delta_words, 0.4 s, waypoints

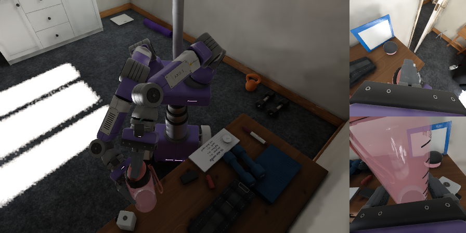R -113 743 283, 72 31 -62, -65 -1 -76, 85. L -113 561 266, -15 65 -75, -98 -1 20, 0. Camera 1691, 0 76 65, 100 0 0

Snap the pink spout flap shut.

R near 1 ccw 1 close 10 L left 1 down 13 away 2 tipaway 2 open 1
